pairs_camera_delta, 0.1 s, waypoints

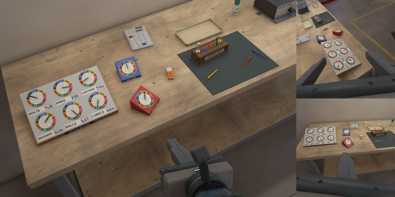R 57 111 672, -24 -29 93, 97 -15 20, 0. L -477 -86 830, 79 39 48, 2 76 -65, 128. Camera 1685, -7 -64 -77

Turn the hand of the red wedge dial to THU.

R: position x=+3 y=-14 z=+83 rotation rx=+0.4 ry=-1.0 rz=-0.4 | L: position x=+0 y=+0 z=+0 rotation rx=+0.0 ry=+0.1 rz=+0.0
